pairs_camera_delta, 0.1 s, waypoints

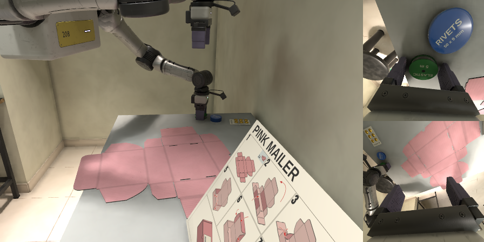R 62 -248 851, 0 92 39, -22 38 -90, 94. L 94 -31 1290, 0 92 39, -22 38 -90, 72. Base. Camera 483, 0 -92 -38

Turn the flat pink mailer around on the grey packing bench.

R: position x=-3 y=+10 z=-2 | L: position x=+0 y=-7 z=-3 rotation rx=+0.0 ry=+0.0 rz=-0.1 | base forward=+0 left=+0 turn_left=+0.0
